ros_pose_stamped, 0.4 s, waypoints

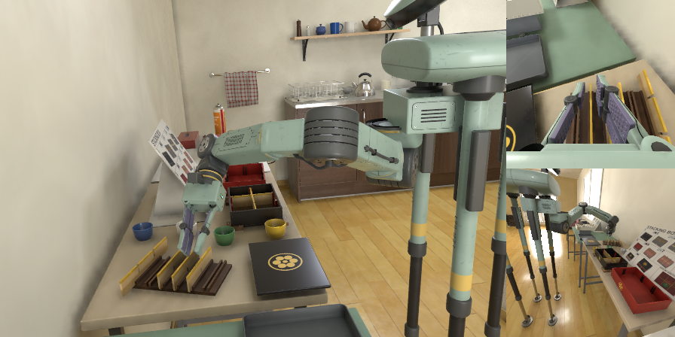R 700 205 899, 17 74 -65, 97 -23 -1, 19. Base. Camera 506 981 1290, 6 -96 -28, -100 -5 -7
pose: {position: {x: 0.7005, y: 0.2051, z: 0.8992}, orientation: {x: -0.711, y: -0.564, z: -0.327, w: 0.263}}
gripper: {position: 0.0190}
base: {forward: 0.0000, left: 0.0000, turn_left: 0.000}

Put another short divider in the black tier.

pose: {position: {x: 0.7022, y: 0.2162, z: 0.8857}, orientation: {x: -0.710, y: -0.565, z: -0.327, w: 0.265}}
base: {forward: -0.0004, left: -0.0004, turn_left: 0.000}
